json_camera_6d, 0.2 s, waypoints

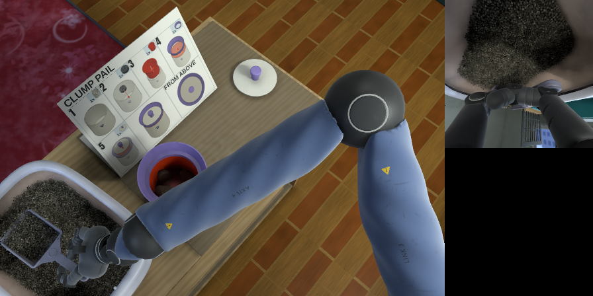R -364 262 1000, -67 26 70, -1 93 -36, 0, tips 0 -3 165, 15 -27 116, -15 32 178. Base. Camera 1173, 0 -40 -92
{"arm": {"position": [-0.364, 0.262, 1.000], "rotation": [0.746, 0.251, 0.617, -0.012, 0.931, -0.365], "gripper": 0.000, "thumb": [0.000, -0.003, 0.165], "index": [0.015, -0.027, 0.116], "middle": [-0.015, 0.032, 0.178]}, "base": [0.000, 0.000, 0.000]}

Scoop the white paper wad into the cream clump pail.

{"arm": {"position": [-0.335, 0.266, 0.978], "rotation": [0.740, 0.267, 0.617, -0.039, 0.933, -0.358], "gripper": 0.000, "thumb": [0.000, 0.003, 0.162], "index": [0.015, -0.028, 0.117], "middle": [-0.015, 0.017, 0.173]}, "base": [0.000, 0.000, 0.000]}
